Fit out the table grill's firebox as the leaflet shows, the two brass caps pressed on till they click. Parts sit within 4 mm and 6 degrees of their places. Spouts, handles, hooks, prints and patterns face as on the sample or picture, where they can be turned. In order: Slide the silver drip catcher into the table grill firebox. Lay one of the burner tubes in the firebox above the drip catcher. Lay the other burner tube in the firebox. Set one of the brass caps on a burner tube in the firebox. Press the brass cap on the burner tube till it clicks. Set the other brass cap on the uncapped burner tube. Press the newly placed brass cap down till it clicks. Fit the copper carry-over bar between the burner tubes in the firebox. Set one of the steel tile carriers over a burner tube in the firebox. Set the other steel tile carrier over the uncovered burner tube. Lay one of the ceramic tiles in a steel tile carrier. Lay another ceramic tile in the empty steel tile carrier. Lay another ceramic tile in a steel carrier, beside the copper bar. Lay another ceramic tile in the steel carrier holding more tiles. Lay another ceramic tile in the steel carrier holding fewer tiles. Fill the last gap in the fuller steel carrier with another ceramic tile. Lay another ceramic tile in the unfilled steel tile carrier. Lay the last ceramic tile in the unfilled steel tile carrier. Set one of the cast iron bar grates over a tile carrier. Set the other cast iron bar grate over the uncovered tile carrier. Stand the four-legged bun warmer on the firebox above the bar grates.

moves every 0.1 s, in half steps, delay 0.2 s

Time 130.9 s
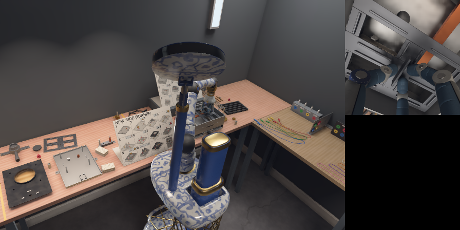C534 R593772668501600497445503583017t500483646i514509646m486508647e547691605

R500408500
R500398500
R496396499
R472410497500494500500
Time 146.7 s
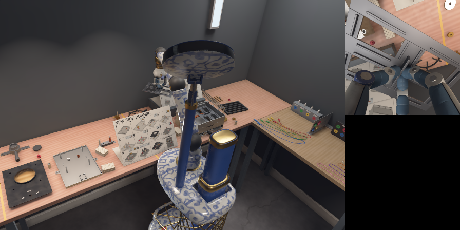C534 R498721661500600500404500528001t500488646i505503646m494504645e522674585

hold
hold
hold
R518508496500506500500
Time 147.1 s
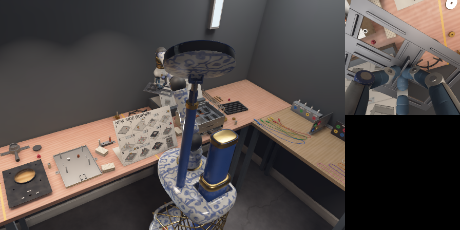C534 R498721662500600500404500528001t500488646i505503646m494504645e524674586

R537520491500512500500
R559530488500518500500
R575538485500522500500
R586544483500526500500
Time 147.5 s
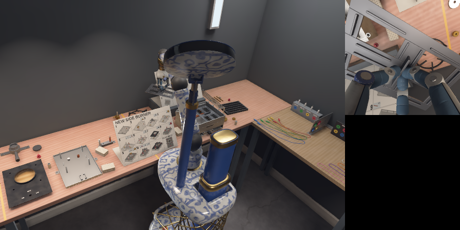C534 R503724661500600500406500534001t500488646i505503646m494504645e525672583

R591546482500528500500
R591548482501528498500
R589548481501528498500
R591548480500528500500
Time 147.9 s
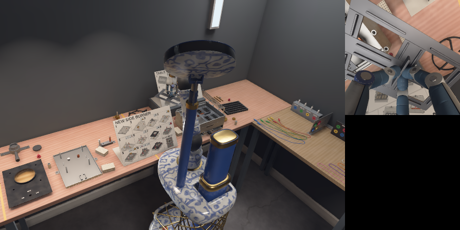C534 R522734657499600500414499552001t500488646i505503646m494504645e533666577

R591548482500528500500
R591548482499528497500
R589546481499528497500
R582544483500526500500
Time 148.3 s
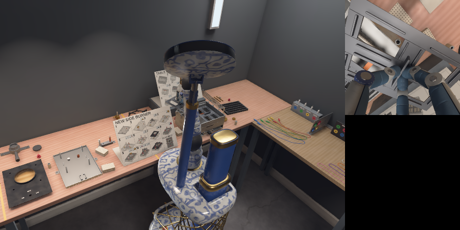C534 R542745653499600500427499569001t500488646i505503646m494504645e539664573

R575540485500524500500
R559530488500518500500
R539520490501512498500
R518508496501506498500
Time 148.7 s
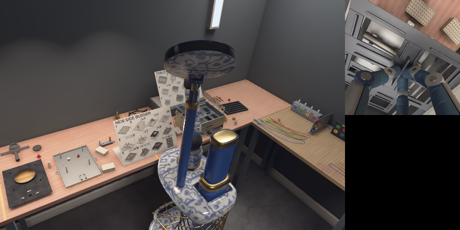C534 R559755649499600500442500581001t500488646i505503646m494504645e542664574

hold
hold
R500498500
R500502500498502499500
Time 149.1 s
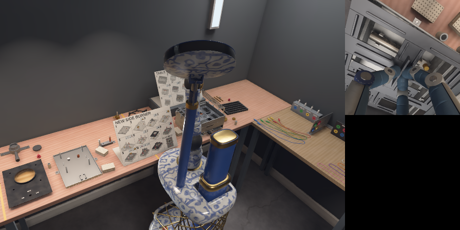C534 R563757649500600500445500584001t500488646i505503646m494504645e543664575

R499522502497504497500
R499544504496506494500
R497554503497506495500
R494554498499504497500
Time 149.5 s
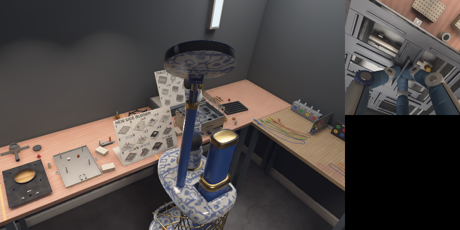C534 R563760649501600499447502585001t500488646i505503646m494504645e542665577

R495542496
R498528499
R502514501
hold
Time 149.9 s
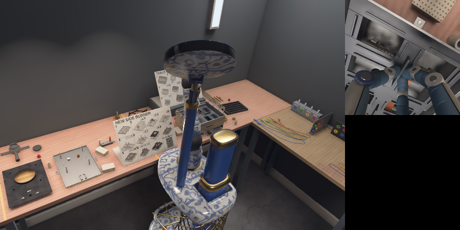C534 R562770649503600497449504586001t500488646i505503646m494504645e540667582

R502500501
hold
hold
hold
Rt500505498i494496496m506496497
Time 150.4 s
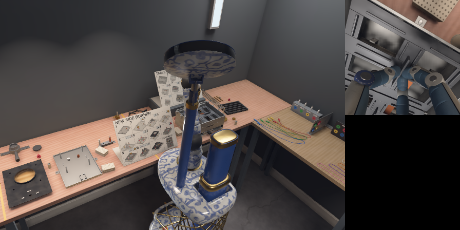C534 R563772649503600497449504586001t500488646i505503646m494504645e540668583

Rt500499500i499500500m501500500
Ri501500500m499500500
Rt500499500i501501500m499501500
R500500500t500499499i502501499m498501499
Rt500498499i502501499m497501499
Rt500491500i510505500m491504501
Rt500486500i515508500m486507501
Rt500483501i518510501m483510502
Rt500483501i518510501m483510501
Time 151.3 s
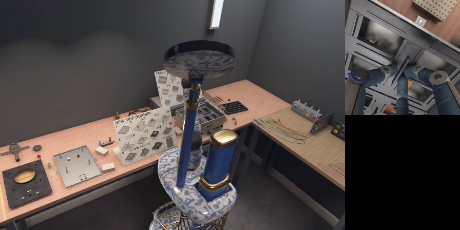C534 R563772649503600498449504586016t500480646i512507646m487507646e540668583

Rt500486500i519511501m482511500
Rt500493500i517510500m484509500
Ri507504500m492505500
Ri500501500m499500500
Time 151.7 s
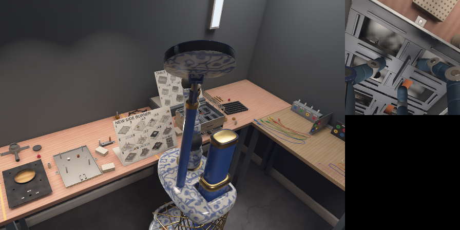C534 R563772649503600498449504586061t500460647i533519647m467519647e540668583

R500488500i497498500m503498500
R500466500
R500438500e500488475
R502412501
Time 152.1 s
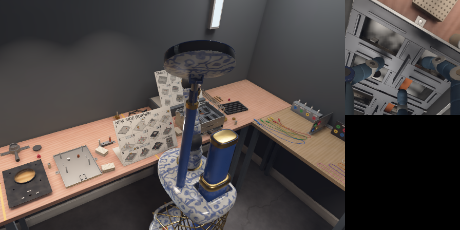C534 R563770649503600498449504586067t500460647i536521647m464521647e540668583

R500398500
R502390501
R502386501
R500386500
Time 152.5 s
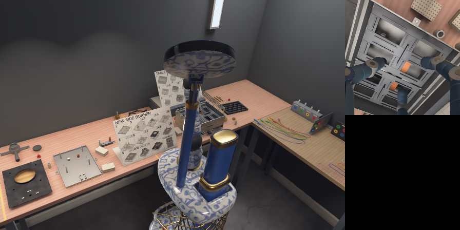C534 R563751649503600498449503586065t500460647i535520646m465520647e541664576

R500388500
R500388500498500499500
R492390497
R480396491
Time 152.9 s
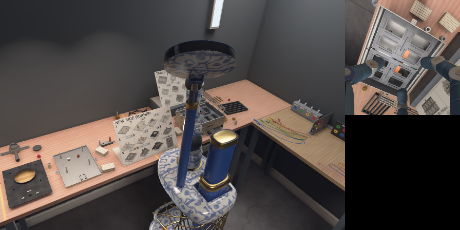C534 R563726649503600498449503586065t500460647i535520646m465520647e544662571

R458424475500498500500
R427464459500496500500
R408492448500496500500
R401504443499494502500
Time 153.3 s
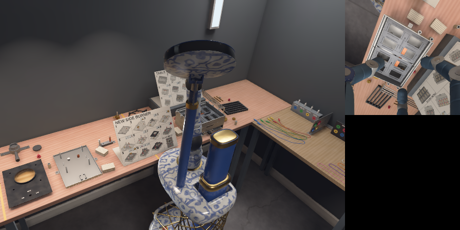C534 R558708647503600498448503585065t500460647i535520646m465520647e544662569

R401508443499494502500
R403508444499496502500
R402508446499496502500
R402510446499494502500
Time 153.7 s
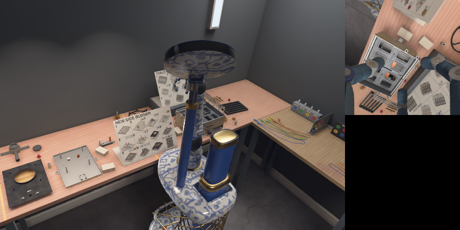C534 R535708633503600499445503583065t500460647i535520646m465520647e547659556

R403510444499494502500
R401508443499494502500
R402508446499496502500
R402508446499496502500
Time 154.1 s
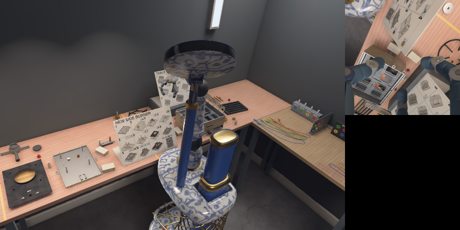C534 R516710623503600499442503581065t500460647i535520646m465520647e549658551

R400510445499494504500
R401510443499494504500
R401508443499494502500
R402508446499496502500
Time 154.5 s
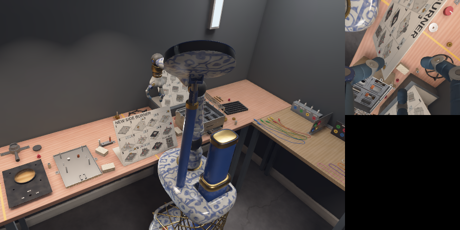C534 R492712609502600499438502579065t500460647i535520646m465520647e546658550

R402508446499496502500
R402510446501494503500
R402510446501494504500
R402508446499496504500
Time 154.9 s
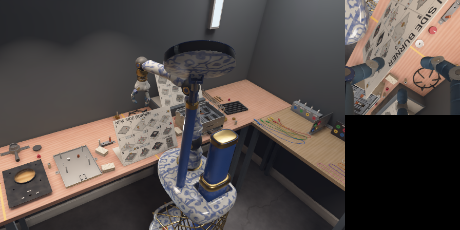C534 R473714598502600499436502577065t500460647i535520646m465520647e538659553

R402508446499496502500e434518503
R402510446499494502500e429524499
R403510444499494502500
R404508446501496503500
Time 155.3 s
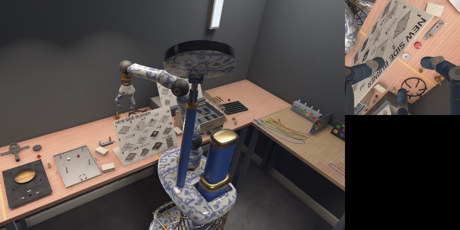C534 R449716585502600499433502574065t500460647i535520646m465520647e525663555

R404512446501496503500
R404522446499494504500
R416544455
R435570467499496502500
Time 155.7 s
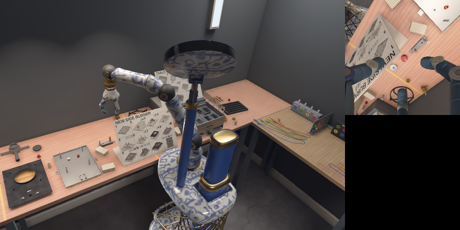C534 R428718573501600500430501571065t500460647i535520646m465520647e507671554

R458592480
R479606493
R494612500
R499612504
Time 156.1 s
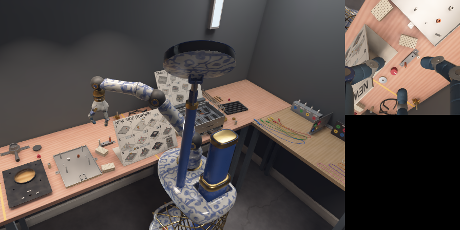C534 R415735566501600500428501570065t500460647i535520646m465520647e495680553

R497608503
R497602501
R497588501
R498562499
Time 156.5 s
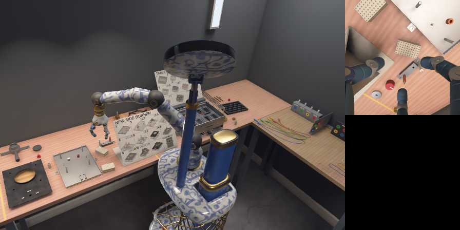C534 R414759566501600500428501570065t500460647i535520646m465520647e493681553

R500536500
R502514501
hold
hold
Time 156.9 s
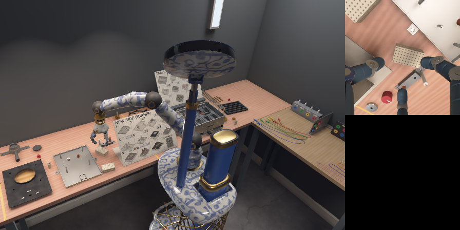C534 R414771566500600500429501570065t500460647i535520646m465520647e490684554

hold
hold
R499522497
R497546495
R496564494
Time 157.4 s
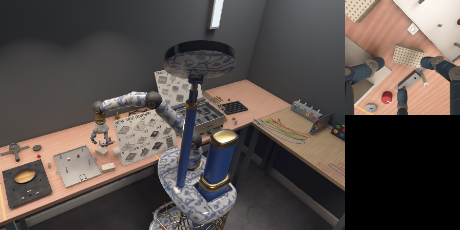C534 R414772566500600500429500570065t500460647i535520646m465520647e491684554

R497570495
R499562497
R498544499
R500522500
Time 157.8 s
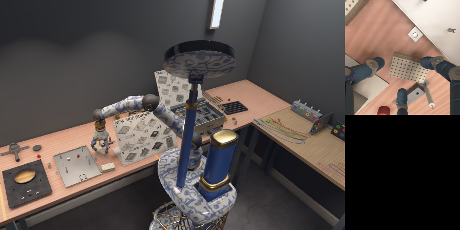C534 R413786565501600500429501570065t500460647i535520646m465520647e487688554

R502506501
hold
hold
Rt500503500i498499500m502499500
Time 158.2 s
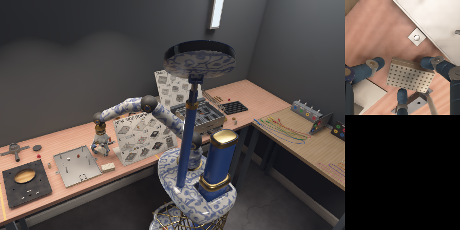C534 R413790565500600500429500570065t500460647i535520646m465520647e485690554

Rt500509500i493496500m507496500
Rt500502500i498499500m502499500
Rt500505499i493496499m507496499
Rt500504500i497499500m503498500
Rt500505500i496498500m504498500
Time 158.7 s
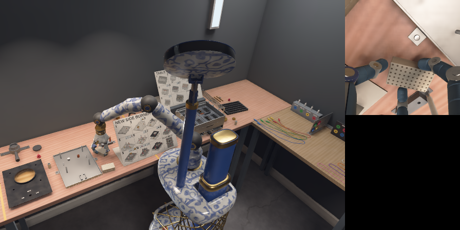C534 R413790565500600500429500570056t500465647i532518646m469518647e485690554

Rt500501500i498499500
Rt500503498i493497498m507497498
Rt500507497i489494496m511494496
hold
hold
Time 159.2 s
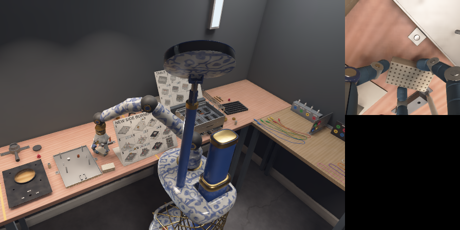C534 R413790565500600500429500570050t500469646i529516647m471516647e485690554

hold
R500496500m510496497
R500478500
R501454498
R503426499
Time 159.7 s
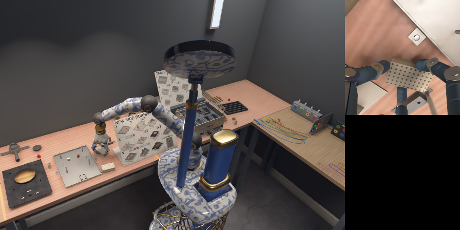C534 R413790565500600500429500570048t500470646i528516646m471515646e485690554

R502408501
R502396501
R500392500
R501388498500500500500
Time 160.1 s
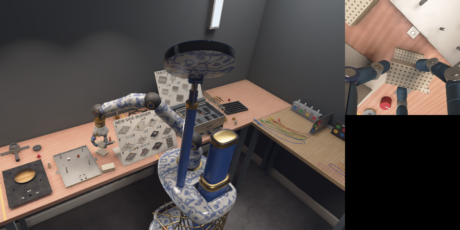C534 R414773565500600500429500570048t500470646i528516646m471515646e489685553

R503390499
R502390501
R504392501
R514396509500502500500
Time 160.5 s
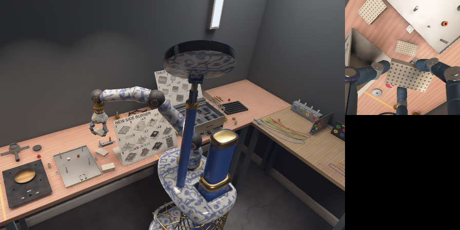C534 R414749565500600500428500570048t500470646i528516646m472515646e494680553

R530404518500504500500
R554424533497504501500
R573448546496506501500
R587472555496508501500
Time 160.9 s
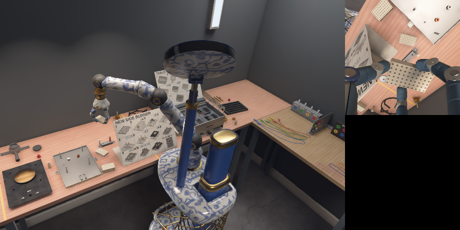C534 R418727567499600499429500571048t500470646i528516646m472515646e497678553

R590488558496508501500
R592496559496508501500
R594496559496508501500
R594496559496508501500
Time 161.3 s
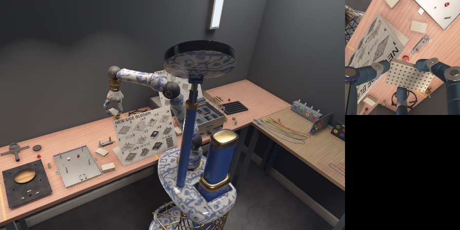C534 R437722579497600496434501575048t500470646i528516646m472515646e513667556

R592496559496508501500
R592498559496508501500
R592498559496508501500
R592496559496508501500
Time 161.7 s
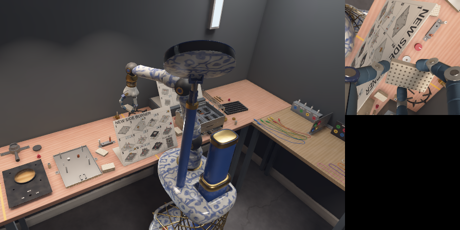C534 R455721590495600493438503578048t500470646i528516646m472515646e529662555

R590496558496508501500
R590496558496508501500
R592498559496508501500
R592498559496506501500
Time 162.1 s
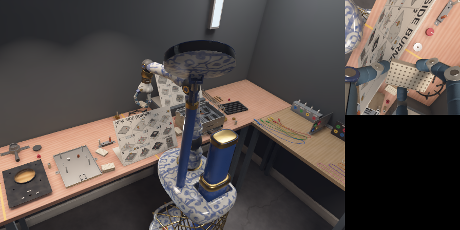C534 R475721603493599489442505582048t500470646i528516646m472515646e539659554

R592496559496506501500
R592496559497508501500
R592498559497508501500
R592498559496508501500
